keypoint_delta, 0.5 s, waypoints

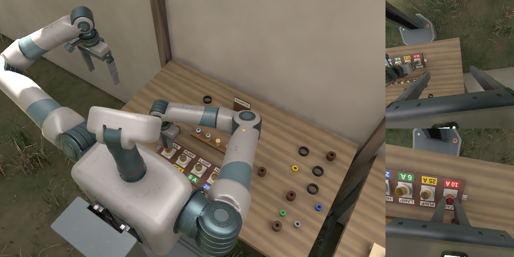R -168 1219 759, 0 100 0, -83 0 56, 24. L -401 912 915, 0 100 0, -83 0 56, 128. Base. Camera 1292, -4 82 57, 100 4 0

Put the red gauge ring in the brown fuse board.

R501507499479499515518499488 L501500500498499501498501501 B500501501
